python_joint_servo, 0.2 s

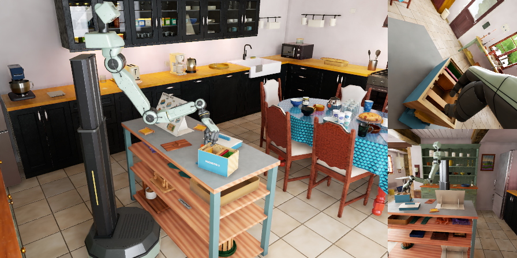R joints 0 24 86 -31 -90 27, 667 -101 164, -23 -17 -96, 78 -62 -8, 10, tips 20 35 148, 21 77 150, 8 52 90, -13 48 80. Torso joints 822. Base. Camera 554 -1878 1007, 1 92 -39, 100 -1 -1
arm.servo_j([0.001, 0.415, 1.498, -0.534, -1.573, 0.478])
arm.gripper.move(0.010)
arm.move_thumb(0.020, 0.035, 0.148)
arm.move_index(0.021, 0.077, 0.150)
arm.move_middle(0.008, 0.052, 0.090)
arm.move_ring(-0.013, 0.048, 0.080)
torso.move(0.822)
base.move(0.000, 0.000, 0.000)

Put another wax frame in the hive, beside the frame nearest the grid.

arm.servo_j([-0.009, 0.386, 1.590, -0.495, -1.611, 0.392])
arm.gripper.move(0.023)
arm.move_thumb(0.020, 0.026, 0.148)
arm.move_index(0.020, 0.086, 0.150)
